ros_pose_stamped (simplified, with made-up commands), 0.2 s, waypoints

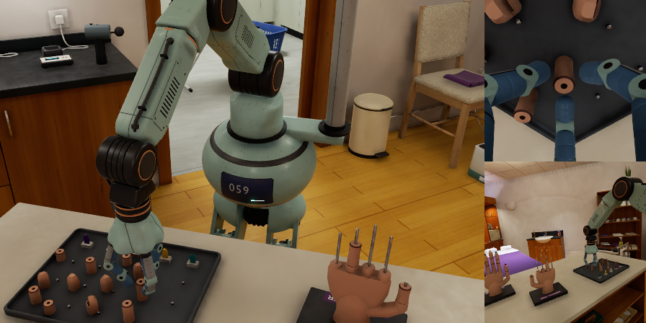R 556 -80 51, 0 0 -100, -29 96 0, 30, tips 0 -23 147, 19 11 146, -20 11 147. Base. Camera 1192 267 684, -85 -21 -48, -25 97 1
pose: {position: {x: 0.5565, y: -0.0796, z: 0.0506}, orientation: {x: 0.147, y: -0.989, z: -0.001, w: 0.002}}
gripper: {position: 0.0298}
thumb: {thumb_x: 0.0000, thumb_y: -0.0234, thumb_z: 0.1465}
index: {index_x: 0.0194, index_y: 0.0113, index_z: 0.1463}
middle: {middle_x: -0.0199, middle_y: 0.0112, middle_z: 0.1466}
base: {forward: 0.0000, left: 0.0000, turn_left: 0.000}

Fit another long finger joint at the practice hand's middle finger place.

pose: {position: {x: 0.5566, y: -0.0796, z: 0.0505}, orientation: {x: 0.147, y: -0.989, z: -0.001, w: 0.002}}
gripper: {position: 0.0204}
thumb: {thumb_x: 0.0000, thumb_y: -0.0185, thumb_z: 0.1465}
index: {index_x: 0.0154, index_y: 0.0093, index_z: 0.1462}
middle: {middle_x: -0.0160, middle_y: 0.0092, middle_z: 0.1466}
base: {forward: 0.0000, left: -0.0002, turn_left: 0.000}
